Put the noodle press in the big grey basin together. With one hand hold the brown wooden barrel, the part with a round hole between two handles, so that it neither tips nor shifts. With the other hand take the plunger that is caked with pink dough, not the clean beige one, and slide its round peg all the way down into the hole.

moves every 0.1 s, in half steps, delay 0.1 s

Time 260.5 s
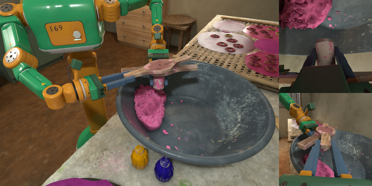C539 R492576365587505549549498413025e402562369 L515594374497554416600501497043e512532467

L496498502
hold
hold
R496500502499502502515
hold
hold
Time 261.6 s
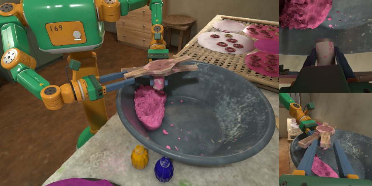C539 R490577364588505548548499412040e400563369 L515594374497554416600501497043e512532467

R430482467 L496498502500500500500
R429474465e453484480
R432468468e458478479
R445470477
R462474485500498497500
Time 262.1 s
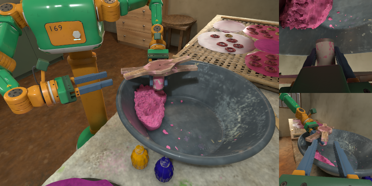C539 R473571355588506547547499412040e387560364 L515594374497554416600501497043e512532467

R479484495
L499498502
R496498502
hold
hold
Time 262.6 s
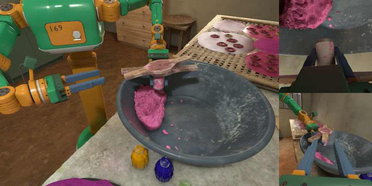C539 R470568353588505548548498412040e384559363 L515594374497554416600501497043e512532467

L507500498500492500500
L516502492500484500500
L525506489499478502500
L532508486499472502500
L536510484498466499500
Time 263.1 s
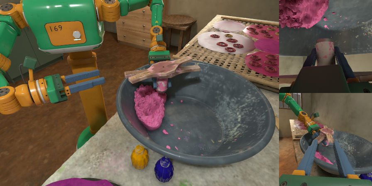C539 R470568353588505548548498412040e384559363 L519595372507554416600502509043e513532465

L536510484498462499500
L538508485500462500500
L535508486500462500500
L534508488500462500500
L533508489500462500500
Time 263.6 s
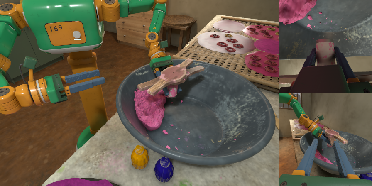C539 R470568353588505548548498412040e384559363 L529598367534554423591502541043e519536456

L530508490500462500500
L529506491500462500500
L528506493500462500500
L525506496499462502500
L524508498499462502500
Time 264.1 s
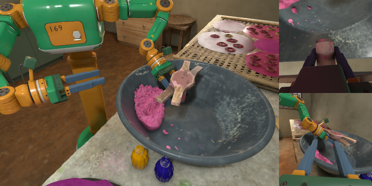C539 R470568353588505548548498412040e384559363 L538601364557555439571503570043e523542443

L523508499500462500500
L522508501500462500500
L519510504500462500500
L517510507500462500500
L517512510500462500500e490510446
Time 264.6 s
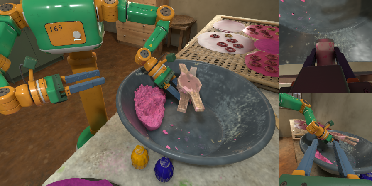C539 R470568353588505548548498412040e384559363 L544604364574555462543504590043e523547428

L515512513500464500500
L515512516500464500500
L514514518499462502500
L513516519499462502500
L512518521500462500500
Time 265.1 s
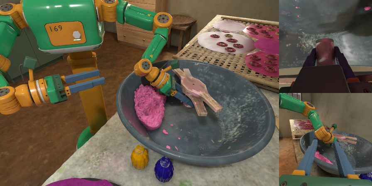C539 R470568353588505548548498412040e384559363 L550608367582556490509504599043e520550416

L512518524500464500500
L510520527500464500500
L509522529500464500500
L508524530499464502500
L508528533499464502500
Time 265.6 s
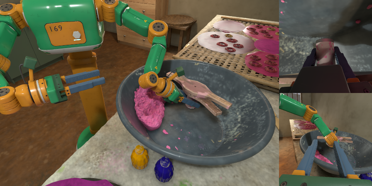C539 R470568353588505548548498412040e384559363 L553614373581556518475504597043e515555408

L508532533499464502500
L505534534500468500500
L502530528498476499500
L499524522498486499500
L497516515500494500500
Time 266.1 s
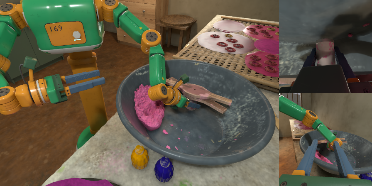C539 R470568353588505548548498412040e384559363 L556623381572557540449504586043e508561402

L497510508500498500500
L496504505
hold
hold
hold
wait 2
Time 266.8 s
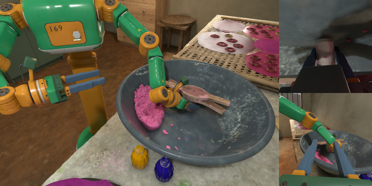C539 R470568353588505548548498412040e384559363 L556625383571557541448504585043e506563401

L496498502503500500500
L498500503506500499500
L498502503507500498500
L496502502504500498500
L495502504
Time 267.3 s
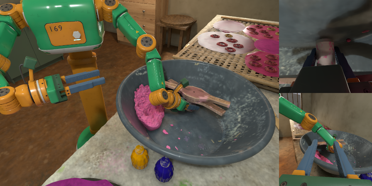C539 R470568353588505548548498412040e384559363 L556626383571555543447501585043e503565399

hold
L498500503
L498500503
L496500502500500500500
L498496503
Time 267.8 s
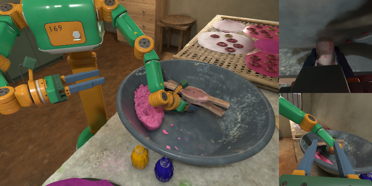C539 R469568353588505548548498412040e384559363 L556627383572555544447501585043e502566398

hold
hold
hold
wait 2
L496498502
L496498502500500500525
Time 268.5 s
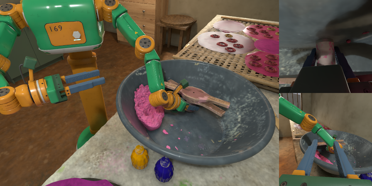C539 R470568353588505548548498412040e384559363 L556627383571555544447501585043e502565399

hold
hold
hold
hold
L490494500
L484488495
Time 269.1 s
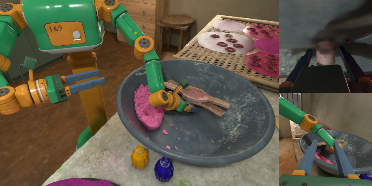C539 R470568353588505548548498412040e384559363 L556627382571555544447501585068e502566398

L475480490
L471476486
L467474484
L464472481
L463470480
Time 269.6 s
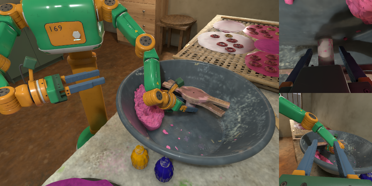C539 R470568353588505548548498412040e384559363 L550622379571555543448501585068e503563398

L458468479
L455466477
L453466476
L461470479
L471478486
